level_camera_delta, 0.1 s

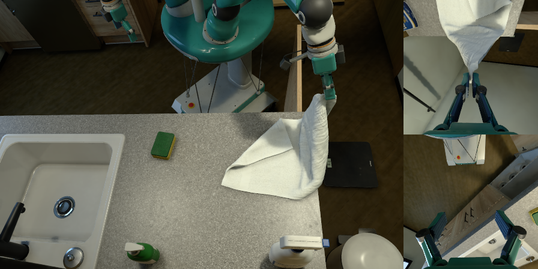R -395 743 876, 0 100 0, 65 0 -76, 96. L 246 696 495, 26 91 -33, 20 29 94, 5. Camera 1821, -13 86 49, 99 15 0

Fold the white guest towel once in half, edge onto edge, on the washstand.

R500500500 L476536526513495511501
